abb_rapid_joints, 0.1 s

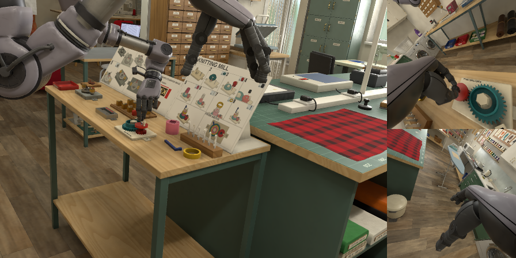R joints 5 3 135 3 -102 3, 429 -279 389, 1 0 -100, 100 -1 1, 96, tips 15 -12 123, 26 105 124, 5 106 125, -16 106 122, -40 102 103. L joints 3 30 68 68 -94 -119, 304 408 77, -2 -6 -100, 24 97 -6, 3, tips 15 -32 124, 21 -57 125, 5 -45 63, -12 -43 56, -28 -40 51. Torso joints 742. Base. Camera 302 -865 496, 14 93 -33, 99 -12 9
T_ROB_R: MoveAbsJ [4.7,3.2,135.2,2.6,-102.2,2.6], vmax, fine, tool0;
T_ROB_R: g_MoveTo 96.0;
T_ROB_R: Set_thumb [15.0,-12.1,123.1];
T_ROB_R: Set_index [25.9,105.5,124.4];
T_ROB_R: Set_middle [5.0,106.4,125.3];
T_ROB_R: Set_ring [-16.1,106.2,121.7];
T_ROB_R: Set_little [-39.7,102.0,103.2];
T_ROB_L: MoveAbsJ [3.0,30.4,68.2,67.7,-93.5,-119.2], vmax, fine, tool0;
T_ROB_L: g_MoveTo 3.2;
T_ROB_L: Set_thumb [14.6,-32.5,124.0];
T_ROB_L: Set_index [21.3,-56.7,125.3];
T_ROB_L: Set_middle [5.0,-44.6,62.7];
T_ROB_L: Set_ring [-11.8,-43.3,55.5];
T_ROB_L: Set_little [-27.7,-40.0,50.7];
Set_torso [742.0];
Set_base [0.0,0.0,0.0];

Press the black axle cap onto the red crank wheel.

T_ROB_R: Set_thumb [15.0,-12.0,123.1];
T_ROB_R: Set_index [25.9,105.4,124.4];
T_ROB_R: Set_ring [-16.1,106.2,121.8];
T_ROB_L: MoveAbsJ [2.9,30.3,68.2,67.5,-93.4,-119.2], vmax, fine, tool0;
T_ROB_L: g_MoveTo 0.0;
T_ROB_L: Set_thumb [19.0,-48.8,118.9];
T_ROB_L: Set_index [20.3,-40.6,118.2];
T_ROB_L: Set_middle [5.0,-44.8,63.4];
T_ROB_L: Set_ring [-11.7,-42.9,55.9];
T_ROB_L: Set_little [-27.4,-39.7,51.1];
Set_base [0.0,0.1,0.0];
